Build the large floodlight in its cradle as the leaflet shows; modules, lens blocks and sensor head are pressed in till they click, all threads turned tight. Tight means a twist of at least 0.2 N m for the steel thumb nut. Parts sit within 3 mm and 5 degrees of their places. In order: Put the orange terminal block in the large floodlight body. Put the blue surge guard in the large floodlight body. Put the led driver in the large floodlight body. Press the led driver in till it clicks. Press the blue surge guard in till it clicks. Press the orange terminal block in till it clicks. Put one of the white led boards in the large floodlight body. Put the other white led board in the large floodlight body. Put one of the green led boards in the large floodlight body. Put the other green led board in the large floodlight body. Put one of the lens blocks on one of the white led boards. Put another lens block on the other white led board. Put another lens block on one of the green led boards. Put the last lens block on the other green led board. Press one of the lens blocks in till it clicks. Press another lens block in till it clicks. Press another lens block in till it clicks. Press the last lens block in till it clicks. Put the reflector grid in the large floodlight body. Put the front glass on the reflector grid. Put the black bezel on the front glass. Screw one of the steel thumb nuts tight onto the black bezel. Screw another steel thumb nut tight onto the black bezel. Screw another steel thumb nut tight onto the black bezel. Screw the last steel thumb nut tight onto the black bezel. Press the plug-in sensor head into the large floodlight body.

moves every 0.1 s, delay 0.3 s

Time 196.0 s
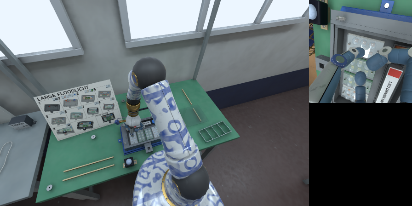C550 R467684339491591460511541590009t500500647i516510608m484509608e496559326

R500500500
hold
hold
R500501500
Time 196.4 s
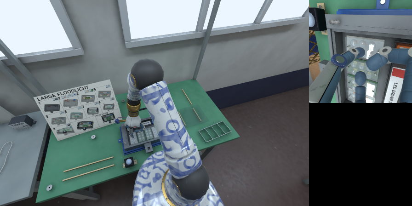C550 R467686339491590458521543588009t500500647i516510608m484509608e494561327

R500504500
R500506500
R500506500
R500509500
R500510500
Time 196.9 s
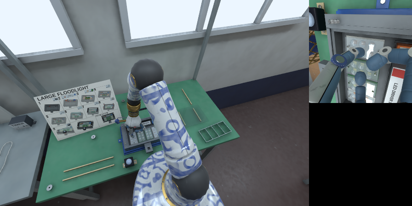C550 R467687339491590458521543588009t500500647i516510608m484509608e494561327

R500511500
hold
Rt500502500
hold
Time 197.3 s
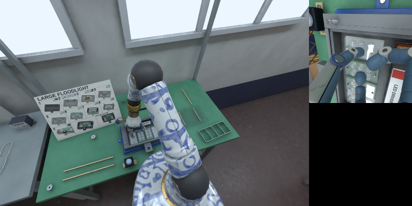C550 R466687339491590458521543588010t500499647i516510608m484509608e494562328

hold
R500497500501498500500t500503500
R502493500501495500500
R507489501501488500500
R512488504501481500500t500499500
R515492506501477500500
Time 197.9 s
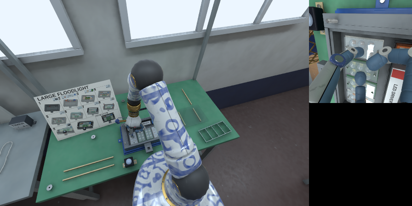C550 R467687339491590458520543588010t500499647i516510608m484509608e494562328

R516497506501477500500
R515501506500480500500
R513504505499484500500
R509507503499490499500
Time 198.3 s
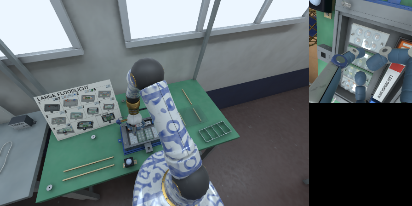C550 R472683340502591458497542591009t500501647i516510608m484509608e495559326

R505508502499495499500
R502506501500497500500
hold
hold
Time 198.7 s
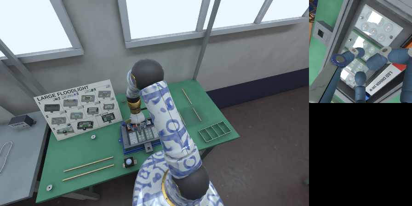C550 R477684343511590459475543587009t500500647i516510608m484509608e494561327

hold
hold
R500503500
R500506500
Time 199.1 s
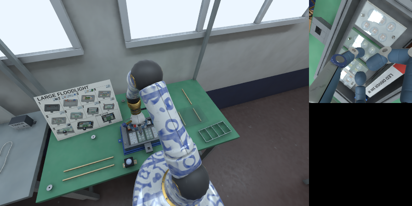C550 R478686343512590459473543586009t500500647i516510608m484509608e494562328

R500507500
R500509500
R500511500
R501512500
hold
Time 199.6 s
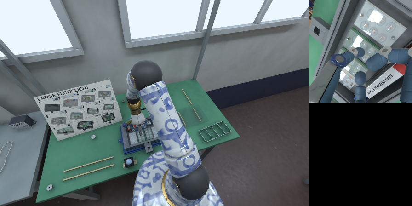C550 R478687343512590459473543586009t500500646i516510608m484509608e493563329

Rt500502500
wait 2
R501497500
R504493500t500503501
R513490502t500501501
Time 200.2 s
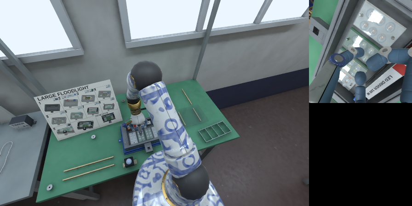C550 R478687344512590459473543586010t500499646i516510608m484509608e493564330

R522488506500501499500t500499500
R524493507
R522501506
R515507505
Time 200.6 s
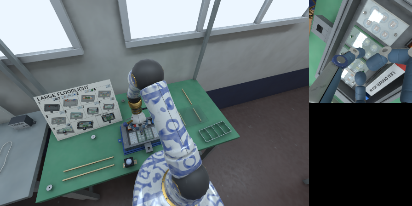C550 R480684344512590459473543586010t500501647i516510608m484509608e495561328

R508509503
R502506501
hold
hold
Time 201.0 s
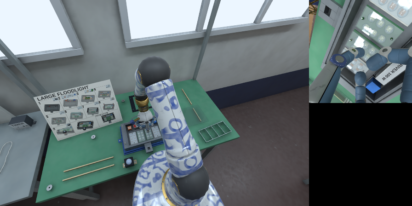C550 R489684346512590459474543586009t500500647i516510608m484509608e499561329

hold
R500502500
R500504500
R500506500
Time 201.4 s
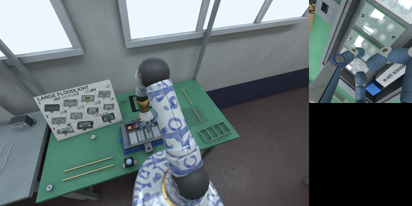C550 R490686346513590459474543586009t500500647i516510608m484509608e499562330

R500507500
R500510500
R500511500
R501511499t500502500
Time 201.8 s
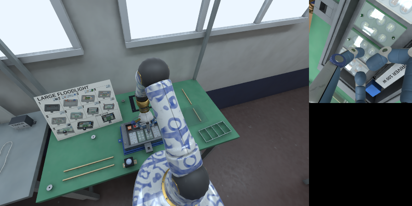C550 R490687347513590459474543586009t500499646i516510608m484509608e499562331

R501511499
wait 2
R501497500501498500500t500503501
R503493500501495500500
R508490500501488501500t500501500
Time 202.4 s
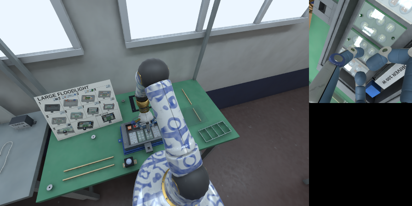C550 R490687347513590458474543586010t500499646i516510608m484509608e499563332

R512488502501481501500t500499500
R515492504501477500500
R515498505500477499500t500499500
R515501504499480499500
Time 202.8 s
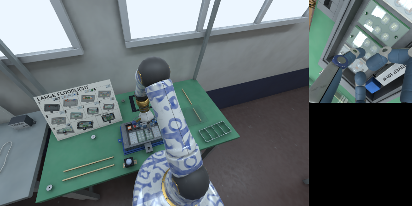C550 R492684347516591461466542584010t500501647i516510608m484509608e499560329

R513504503499484499500
R509507502500489499500
R505509501500494499500
R503506501
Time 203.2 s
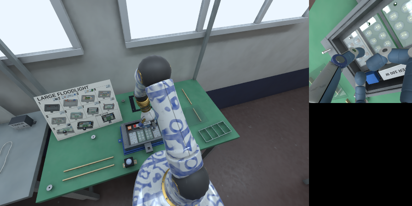C550 R498683349527591468441542569009t500500647i516510608m484509608e500558327

R501502501500499500500
hold
hold
R500501500
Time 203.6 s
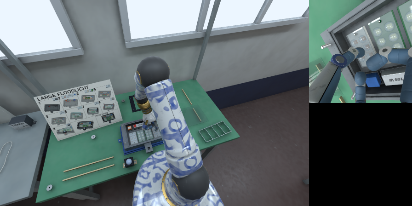C550 R501686350531590471434543562009t500500647i516510608m484509608e499560328

R500504500
R500506500
R500507500
R500509500
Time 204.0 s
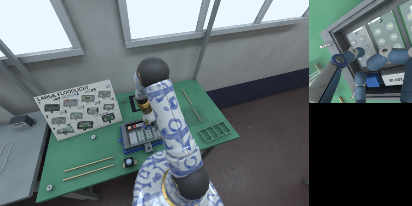C550 R501686350531590471433543561009t500500647i516510608m484509608e499560329

R500511500
R501511500
hold
Rt500502500
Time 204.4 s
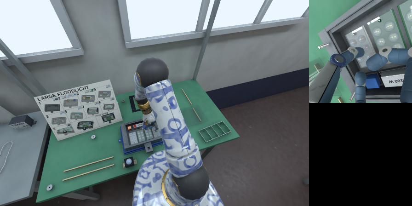C550 R501687350532590471434543561010t500499647i516510608m484509608e498561330

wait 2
R500499500t500503500
R501497500
R501490499
R500480499
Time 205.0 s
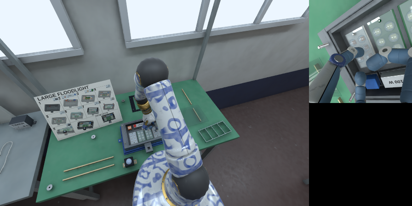C550 R501687350532590471433543561010t500499647i516510608m484509608e498561330

R500473499t500499500
R500472500
R500482500
R500494500t500499500
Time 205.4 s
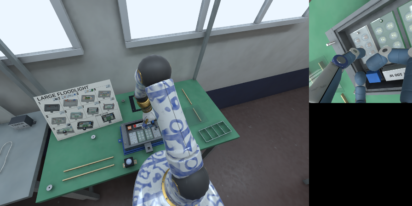C550 R501681350531590471433543561010t500502647i516510608m484509608e500558327

hold
R500500500
R500499499
R500494500
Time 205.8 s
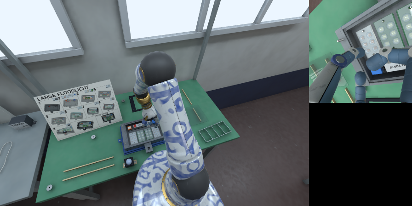C550 R501675350531590471433543561009t500500647i516510608m484509608e502553323

R500489500
R500492500
R500497500
hold
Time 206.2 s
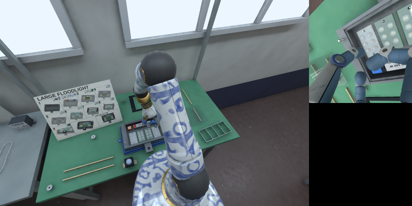C550 R501673350531590471433543561009t500500647i516510608m484509608e502553322

hold
Rt500499500i501500501m500500501
Rt500488504i504501511m497502511
Rt500461509i518510531m482510531
Rt500438505i540523538m460523538
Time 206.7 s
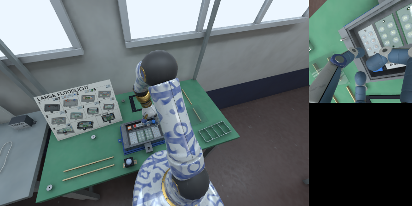C550 R501672350532590471433543561009t500500647i516510608m484509608e503552321

Rt500434496i548528526m451528526
Rt500453492i535520510m464521510
Rt500476493i520512499m480512499
hold
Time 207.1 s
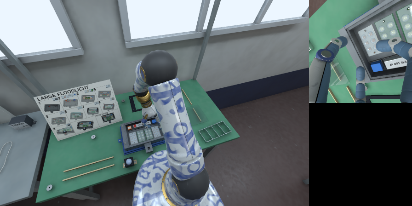C550 R501672350532590471433543561080t500453655i542524644m459524644e503552321

hold
R503492500501502500500t500503500i498499500m502499500
R508484502502504500500t500509500i492495500m507496500
R522487507504509499500t500512500i490494500m510494500
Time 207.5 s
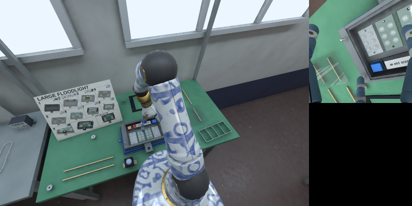C550 R501672350532590471434543561142t500418647i570541647m430541647e503552321

R538495513507515498500t500511499i491495499m509495499
R551503516510522497500t500508499i491495499m509495499
R559509514512528497500t500506500i490494500m509494500
R562510509514533497500t500505500i489494500m510494500
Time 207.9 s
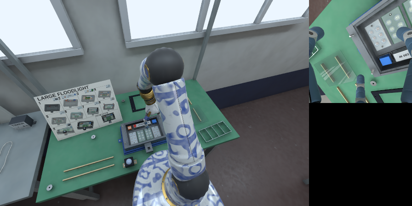C550 R508667352529591472441540570127t500429647i561535647m438536647e506549319

R564508504515536498500t500506500i489494500m511494500
R565506499515538498500t500507500i490494500m510494500
R564505496514540499500t500508500i490494500m510494500
R565505494513541500500t500508500i490494496m510494497
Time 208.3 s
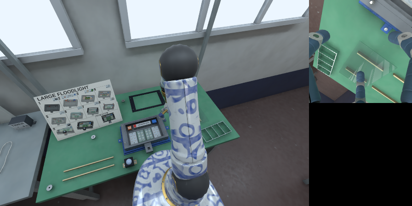C550 R533671357522595478480526594104t500437647i550529647m449529647e514548320

R565505493512541500500t500509500i490494492m510494493
R565505493511540501500t500509500i489494488m510494489
R564505493510538502500t500509499i490494490m511494489
R561506493508533503500t500511493i490494493m510494492
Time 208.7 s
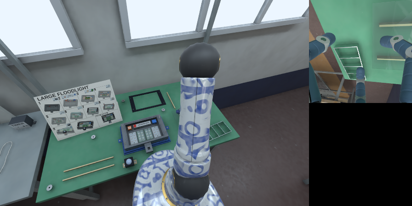C550 R561674356512599487539507592078t500446647i537522645m462522645e527547321

R556508494506528503500t500512489i491495497m510495496
R546512495504521502500t500512488i495497499m508495499
R536515496503515502500t500511492i495497500m505497500
R521516498502510501500t500509496m503498500
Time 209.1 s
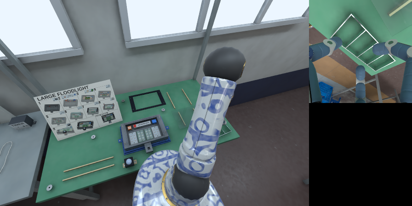C550 R587677354503600496582500558050t500459643i525514633m475515633e544550323

R509515499501506500500t500507499
R501509500t500505500
Rt500504500
Rt500503499i499499499m501499499
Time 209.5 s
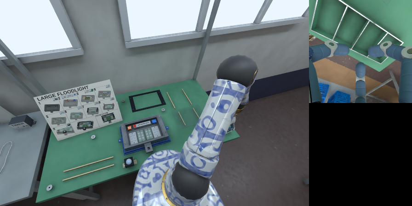C550 R601683353499600499592501539032t500473633i519511633m481511633e556557325

R500500500t500505498i495497497m505497497
R500501500t500501499i498499499m502499499
R499508501t500503499i496497498m504498498
R497515502t500499501i503501502m497502502
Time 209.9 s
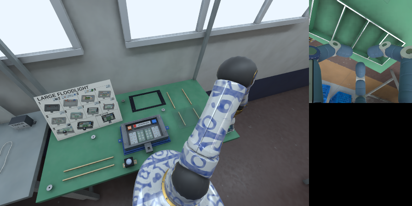C550 R601685353500600500593500538027t500478632i518510632m482510632e558558326

R497522503
R497525502501500500500t500499501m497502502
R497521501
R499514500i500501500
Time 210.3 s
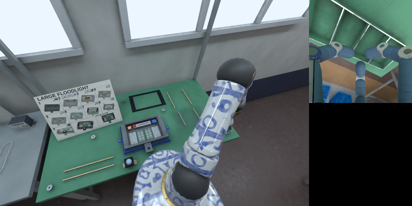C550 R600689353500600499593500538022t500480632i516509632m484509631e559560327

R500508500
hold
hold
hold
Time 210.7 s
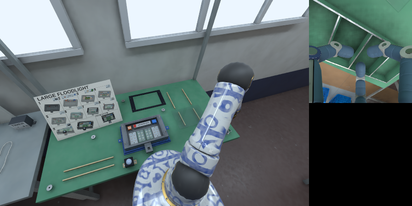C550 R599698354500600500593500538026t500479633i518510633m482511633e562566330

Rt500505500i496497500m504497500
hold
Rt500505500i496497500m504497500
Rt500504500i495497500m505498500
Rt500504500i495498500m505498500
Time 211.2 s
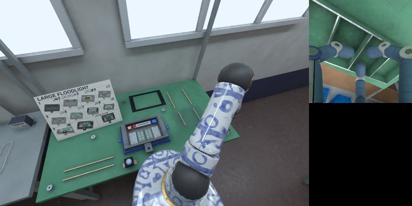C550 R599698354500600500593500538022t500481633i516509633m483509633e562566330

Rt500504500i495498500m505498500
Rt500504500i495497500m505497500
Rt500504500i495497500m505497500
Rt500505500i495497500m505497500
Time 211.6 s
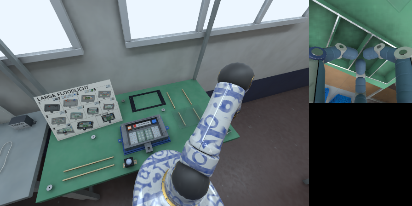C550 R599698354500600500593500538010t500487633i511506633m489507633e562566330

Rt500501500i498499499m502498499
Rt500503498i496497496m504497496
Rt500503497i495497495
Rt500505497i494496495m506496495
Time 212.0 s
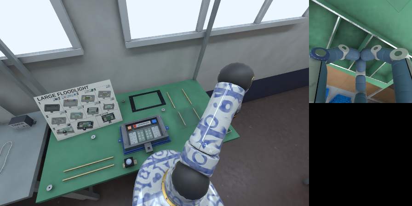C550 R599698354500600500593500538002t500490633i507505634m493505634e562566330

Ri494496496m506496496
hold
R500496500i493495495m507496495
R500490500
R499480500500497500500t500506496i492495493m508495493
R497469500500491500500i491494493m509495493
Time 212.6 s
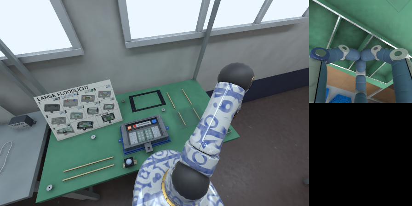C550 R599698354500600500593500538001t500491633i507505634m493505633e562566330

R489459501500484500500t500507495i490494492m510494492
R477454502500476500500
R462459503499469500500t500508494i489493491m511494491
R450472504499465500500
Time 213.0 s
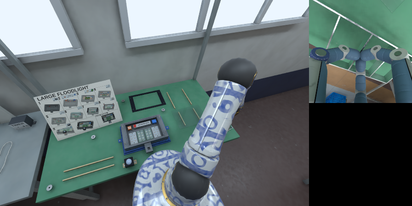C550 R598687354500600501588500547001t500490633i506504633m493504633e559560327

R444485505499462500500t500509494i488493490
R444494505499461500500
R445498505499461500500
R447499505499461500500
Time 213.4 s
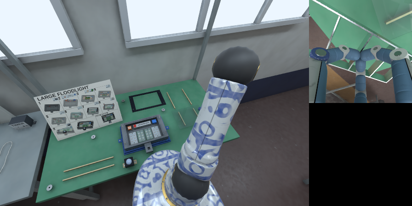C550 R581672355500600501557499582001t500491633i506504633m493504633e548547317

R448499504499461500500
R450499504499462501500
R451500503499462501500
R451500503499462500500
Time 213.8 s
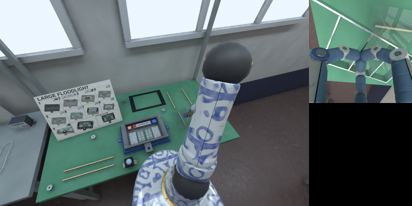C550 R557671357501600500501500600001t500491633i506505633m493504633e539542313

R450499502499462500500
R449499499499462501500
R449499496500462501500
R448498493500462501500
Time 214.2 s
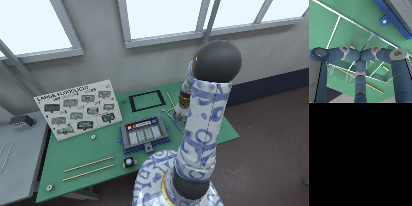C550 R536671358501600500446501584001t500491633i506505633m493504633e533541312

R445498488499461501500
R444499483499462500500
R445501479500464500500
R448505478500468501500
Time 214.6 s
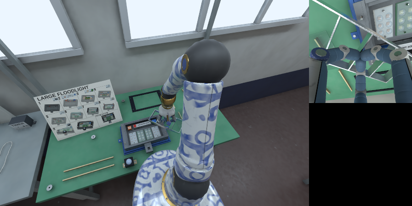C550 R513670355501600500408501540001t500491633i506505633m493504633e527540311

R456512481499474501500
R469521487499481501500
R482524492500487501500
R493521496500493500500
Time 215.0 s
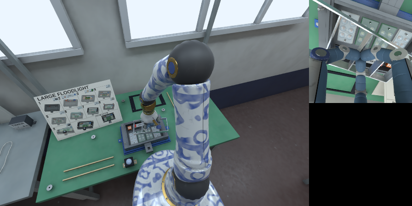C550 R490672347501600500401501489001t500491633i506505633m493504633e519541311

R499514499500497500500
hold
hold
hold
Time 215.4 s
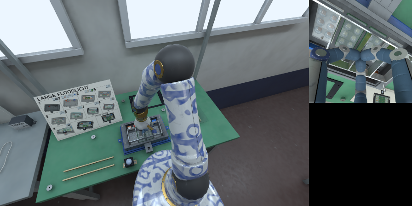C550 R483681343501600499404501471001t500491633i506505633m493504633e511546317

R500500500
R500501500499499501500
R500503500
R501505500498500502500
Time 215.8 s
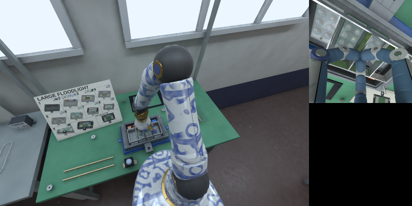C550 R484682343501600499404501471001t500491633i506505633m493504633e511547318

R501506499498500502500
R501505499498499502500
R500505499498499502500
R501505499
